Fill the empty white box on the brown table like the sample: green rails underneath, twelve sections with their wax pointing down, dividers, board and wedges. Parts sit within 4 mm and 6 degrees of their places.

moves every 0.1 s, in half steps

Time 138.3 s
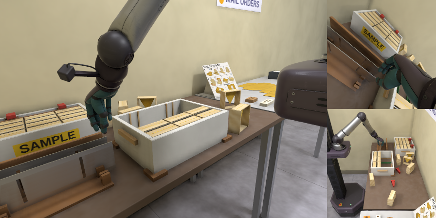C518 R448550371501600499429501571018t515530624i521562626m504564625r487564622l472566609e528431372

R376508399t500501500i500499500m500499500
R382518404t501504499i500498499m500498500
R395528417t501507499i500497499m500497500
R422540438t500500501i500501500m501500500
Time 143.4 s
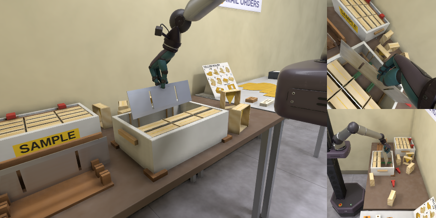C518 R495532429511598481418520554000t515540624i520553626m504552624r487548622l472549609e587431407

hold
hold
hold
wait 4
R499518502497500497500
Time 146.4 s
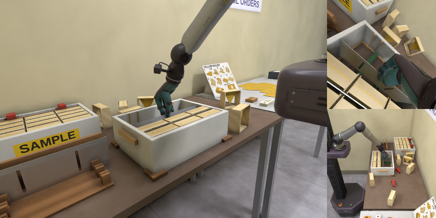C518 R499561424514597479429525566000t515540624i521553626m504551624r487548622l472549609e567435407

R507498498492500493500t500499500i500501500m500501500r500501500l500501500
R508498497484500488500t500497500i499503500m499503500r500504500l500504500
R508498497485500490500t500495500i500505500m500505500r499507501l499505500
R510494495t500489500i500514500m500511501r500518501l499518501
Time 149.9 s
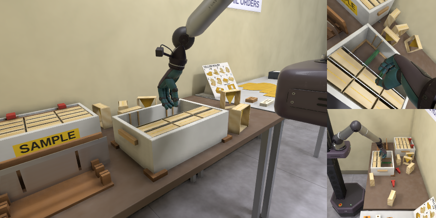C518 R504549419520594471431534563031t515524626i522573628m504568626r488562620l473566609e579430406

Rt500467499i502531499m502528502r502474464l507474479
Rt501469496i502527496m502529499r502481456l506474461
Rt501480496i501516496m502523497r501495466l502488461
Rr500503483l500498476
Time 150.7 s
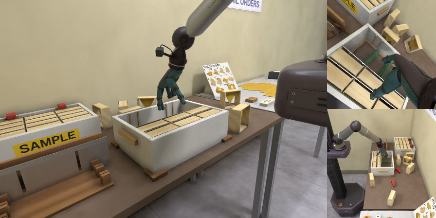C518 R504549419520594471431534563096t515487623i524606624m506606625r490540567l478539560e578430406

R495498503502500501500t500514502i500487502m500491500r500500499
R476498516506502505500t500517501i500484501m500488500
R453498533512504508500t500515501i500486501m500488500
R426498552521506513500t500511500i500490500m500488500e437506490
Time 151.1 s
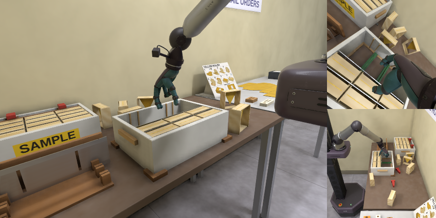C518 R499549423517595475431530566072t515504624i524590626m506594625r490540566l478539560e576431406

R406498567527508518500t500513500i500488500m500488500e417506483
R392498576531510522500t500506500i500489500m500488500e399508473
R387500579533510523500t500504500i500496500m500495500e388514467
R384504582533510520500t500503500i500498500m500495500
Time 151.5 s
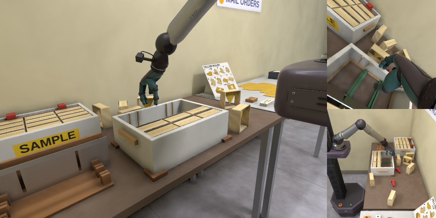C518 R480549437505600491432509573052t515513625i524579626m506581625r490540566l478539560e561433403

R385508581528508519500m500496500
R391516578519506514500t500501500i500498500m500498500
R406526569i500499500m500499500
R434534552t500501500
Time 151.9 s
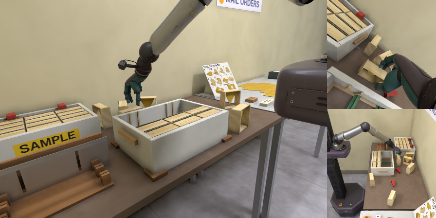C518 R462553450498600501434497576048t515515625i524578626m506579625r490540566l478539560e547444403

R460536531m500499500
R483524514
hold
hold
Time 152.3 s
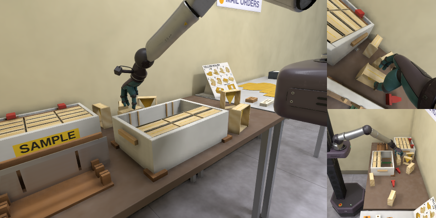C518 R458557453498600502435497576047t515516625i524578626m506578625r490540566l478539560e544452405

hold
hold
R503500500
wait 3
R503514503501500498500
R503528503
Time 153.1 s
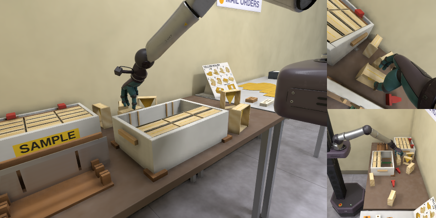C518 R458558453497600502435497576047t515516625i524578626m506578625r490540566l478539560e544452405

R503526503
hold
R503502500
hold
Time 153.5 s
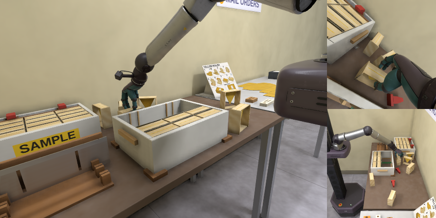C518 R458561454498600503435497576047t515516625i524578626m506578625r490540566l478539560e543455405

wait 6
R501496498
hold
hold
hold
Rt500505500i500494500m500495500
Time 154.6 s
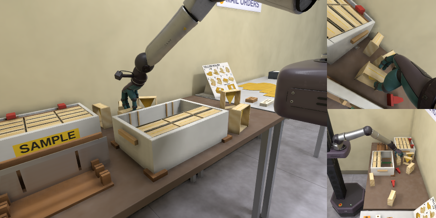C518 R458561454498600503435497576046t515516625i524577626m506578625r490540566l478539560e543455405

hold
Ri500494500m500495500
Rt500504500i500494500m500495500
Rt499500500i500499500m500495500
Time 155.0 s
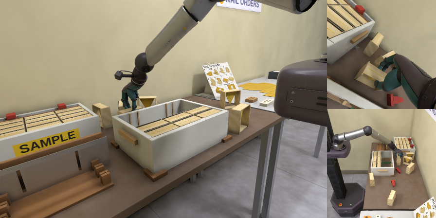C518 R458561454498600503435497576036t515520625i524571626m506571626r490540566l478539560e543455405

Ri500498500m500499500
Rt500506499i500497499m500499499l501500499
Rt501511498i500494499m500497499r500500497l501500497
Rt501514497i499494498m500495498
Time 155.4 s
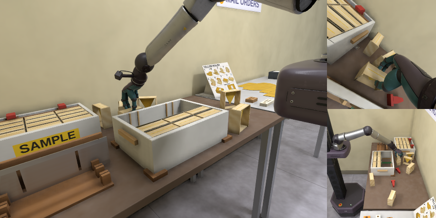C518 R458561454498600503435497576035t515520624i524570626m506571625r490540565l479539558e543455405

Rr500500497l501500497
Ri499493498m500494498r500500497l501500497
Rt501512498i499492499r500500497
Rr500500497l500500498
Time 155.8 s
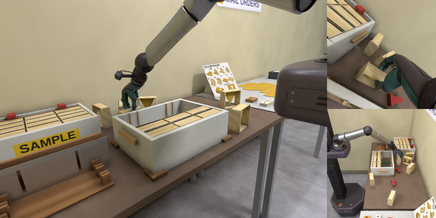C518 R458561454498600503435497576034t515521624i524570626m507571625r490540561l479539555e543455405

Rr500500497l500500498
hold
R504482498r500501498l500501498
R504454498
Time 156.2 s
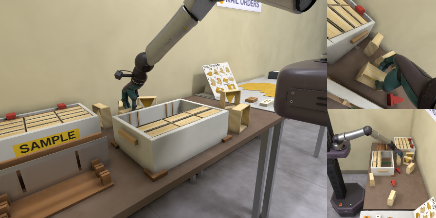C518 R458560454498600503435497576034t515521624i524570626m507570625r490540558l479540552e543454405

R503416500
R501380498t502513498r500501499l500501499
R507356495e546430492
R512346484498498499500e550420482
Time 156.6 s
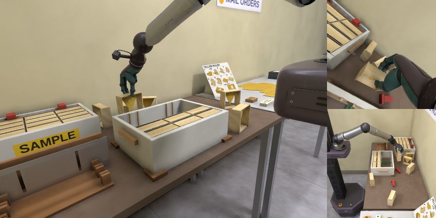C518 R458540453498600503435496576034t516521624i524570626m507570625r490541557l478541551e549445404

R528366458496500502500r499501499l500501499
R549404418491502508500
R571446387488504514500
R582476368484506518500r500502499
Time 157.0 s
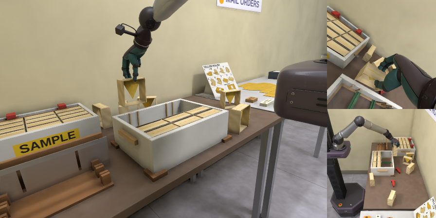C518 R466524439493600499436496577034t516521624i524570626m507570625r490542556l478542551e559427397

R585494365484506518500
R583502371484506515500
R572508385487504512500e517438425
R558512408e520464459
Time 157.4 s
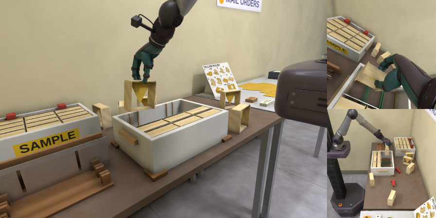C518 R478524418483598492439496579034t516521624i524570626m507570625r490543556l478542551e564412382

R541512437
hold
R509504487
hold
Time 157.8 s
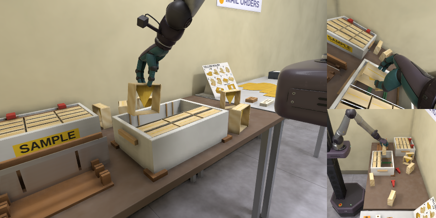C518 R482525412483598491439497579034t516521624i524570626m507570625r490543556l478542551e566410380

R503500497
hold
R503502500
R503514503497502503500
R503532505493502505500
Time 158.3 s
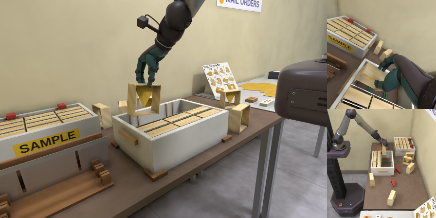C518 R482526412482598490439497579034t516521624i524570626m507570625r490543556l478542551e566410381

R503556505
R502572501497500503500
R497584497
R495588493
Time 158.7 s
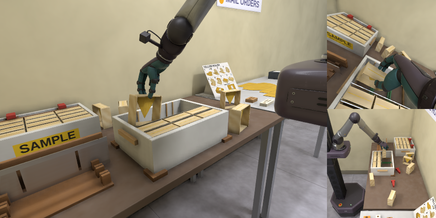C518 R482538413481597488439498579034t516521624i524570626m507570625r490543556l478542551e566420394

R495584493
R497576495e492580562
R498558496
R500544497
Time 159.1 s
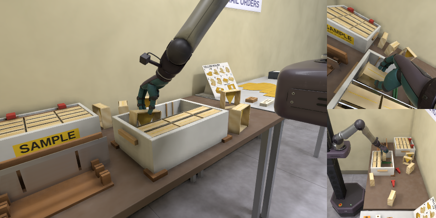C518 R481551412481597488439498579034t516521624i524570626m507570625r490543556l478542551e565433405

R495528493504500493500
R488518490506500484500
R482512484508500475500
R480508483507500474500
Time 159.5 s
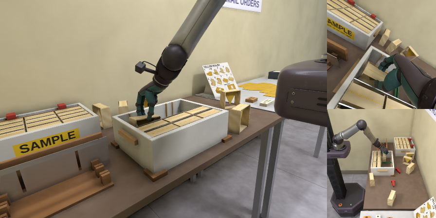C518 R479556411488599490439501579034t516521624i524570626m507570625r490543556l478542551e557434402

R485504490502498476500
R491502495497498482500
R494500500493500486500
R496500499494500489500
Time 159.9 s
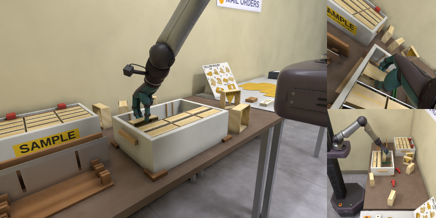C518 R477557409500599490439508579034t516521625i524570626m507570625r490543556l478542551e547431394

R497500497
R501502496498500496500
R503502497500500497500
Rt500513497i500493498m499496499
